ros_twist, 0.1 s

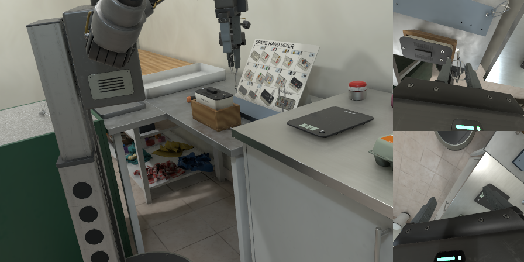R 380 -259 400, 0 0 -100, 46 89 0, 110. L 481 155 252, 0 0 -100, 32 -95 1, 33. Base. Camera 133 -1268 568, 11 93 -36, 98 -17 -12

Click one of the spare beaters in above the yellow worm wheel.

right_twist: {linear: {x: 0.000, y: 0.000, z: 0.000}, angular: {x: 0.00, y: 0.00, z: 0.00}}
right_gripper: {position: 0.110}
left_twist: {linear: {x: -0.184, y: 0.085, z: 0.030}, angular: {x: 0.00, y: 0.00, z: 0.00}}
left_gripper: {position: 0.000}
cmd_vel: {linear: {x: 0.000, y: 0.000}, angular: {z: 0.00}}
